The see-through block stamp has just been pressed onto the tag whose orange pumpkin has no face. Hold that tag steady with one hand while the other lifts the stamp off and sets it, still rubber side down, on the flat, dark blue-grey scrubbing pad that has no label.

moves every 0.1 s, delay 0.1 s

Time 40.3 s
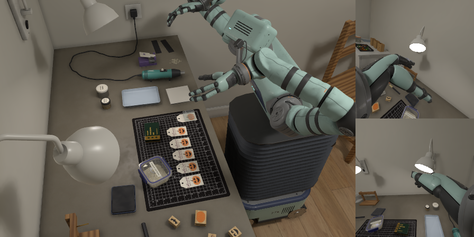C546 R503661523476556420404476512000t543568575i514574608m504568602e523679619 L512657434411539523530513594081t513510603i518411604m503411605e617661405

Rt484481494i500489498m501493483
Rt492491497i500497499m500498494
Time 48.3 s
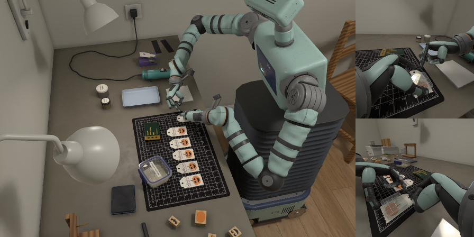C546 R500757510541568439424489436000t518537568i515540605m505536562e527716619 L511757504484564575598500521041t513497605i513425606m505463562e582752418

R502508498 L501507502
R501504499 L501504501
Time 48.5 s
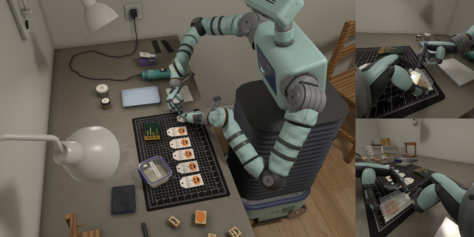C546 R501760509541568439424489436000t518537568i515540605m505536562e527718618 L511759505484564575598500521041t513497605i513425606m505463562e583753419

R501501500 L501501500
hold
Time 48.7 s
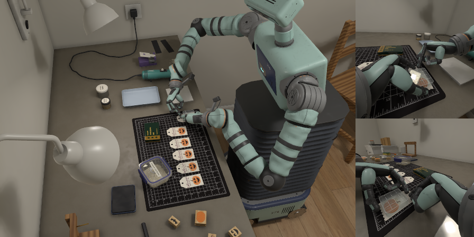C546 R501761509541568439424489437000t518537568i515540605m505536562e527719618 L511760505484564575598500521041t513497605i513425606m505463562e584753420

hold
L501499500
hold
R501500499
